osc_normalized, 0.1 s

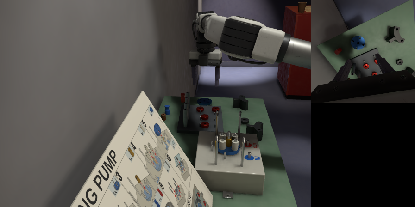R 681 -384 949, -2 1 -100, -98 19 2, 72. Base. Camera 645 715 1348, 19 -90 -40, -98 -18 -5

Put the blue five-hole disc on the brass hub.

[0.009, -0.055, -0.098, 0.004, 0.011, 0.035, -0.30, 0.000, 0.000, 0.000]
